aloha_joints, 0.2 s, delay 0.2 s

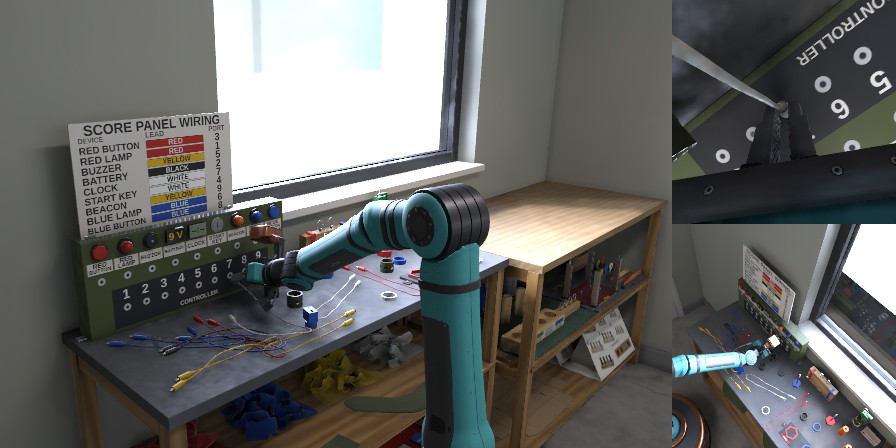R joints 3 3 119 120 22 -104, 830 31 911, 91 28 -32, -13 90 41, 11. Camera -524 739 1508, 76 -58 -28, -61 -80 1
[0.055, 0.047, 2.071, 2.101, 0.391, -1.808, 0.10]

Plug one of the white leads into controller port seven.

[0.061, 0.055, 2.041, 2.044, 0.386, -1.746, 0.00]
